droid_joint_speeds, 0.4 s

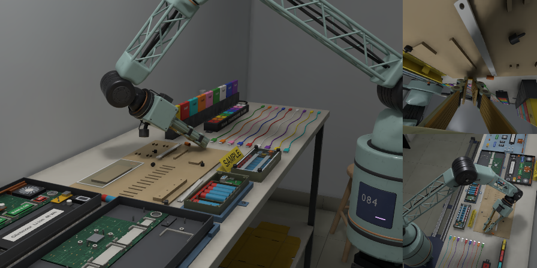R joints 33 53 90 -21 90 -18, 483 -434 858, -82 9 -56, -8 -100 -4, 13. Torso joints 15. Base. Camera 1403 695 1299, -61 -74 -28, -78 63 2

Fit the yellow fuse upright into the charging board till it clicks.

[0.39, -0.42, 0.37, 0.67, -0.77, -0.92, 0.96, 0.000, 0.000, 0.000, 0.000]
